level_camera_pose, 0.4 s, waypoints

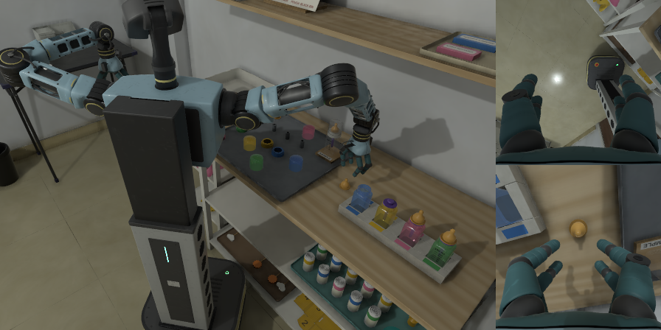R 399 801 992, 0 100 0, -42 0 91, 51, tips 19 -33 131, 19 34 131, -19 34 131, -19 -33 131. L -525 604 1245, 0 100 0, 99 0 -17, 112, tips 19 66 131, 19 -66 131, -19 -66 131, -19 66 131. Base. Camera 893, 0 62 78, 100 0 0
R600700498500600500458500591051t500500500i500500500m500500500r500500500 L369651561500600500599500483112t500500500i500500500m500500500r500500500 B500500500

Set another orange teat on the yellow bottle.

R600701498500600500458500591052
